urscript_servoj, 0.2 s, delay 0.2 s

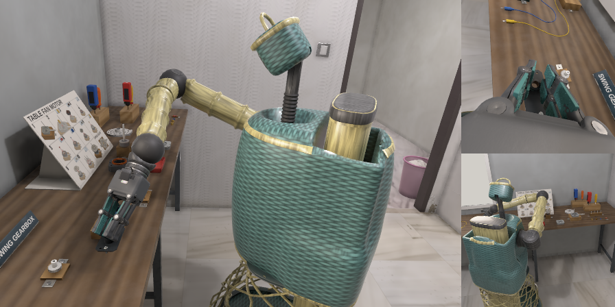R joints 110 -5 88 117 72 37 46, 346 461 908, -3 76 -65, 100 5 1, 19. Torso joints 422. Base. Camera -165 948 1397, 36 -85 -38, -91 -41 6
servoj([1.9199, -0.0793, 1.5418, 2.0378, 1.2545, 0.6502, 0.8084])
rq_move(211)
set_torso([0.422])
set_base([0.000, 0.000, 0.0000])

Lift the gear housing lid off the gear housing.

servoj([1.8504, -0.1055, 1.4890, 2.0479, 1.1149, 0.6514, 0.8809])
rq_move(255)
set_base([0.000, 0.000, 0.0002])
